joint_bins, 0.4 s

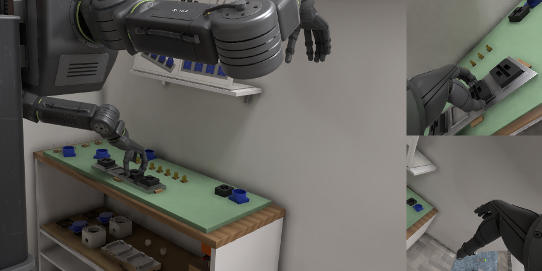R joints -61 81 87 125 85 -81 26, 400 -405 455, 0 0 -100, 100 0 0, 81, tips 13 -10 103, 18 89 104, 3 90 105, -11 90 102, -24 88 86. L joints 9 38 -55 113 -5 -67 64, 395 129 47, 1 0 -100, -100 1 -1, 35, tips 13 -15 104, 20 -63 105, 6 -63 105, -8 -35 48, -18 -34 43. Torso joints 919. Base. Camera -501 -945 550, 72 64 -26, 68 -73 6

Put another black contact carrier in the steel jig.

128 128 128 128 128 128 128 255 128 128 128 128 128 128 128 128 128 128 128 128 128 128 128 128 128 128 128 128 128 128 137 127 144 130 129 118 129 129 118 130 128 128 128 128 128 128 128 128 128 128
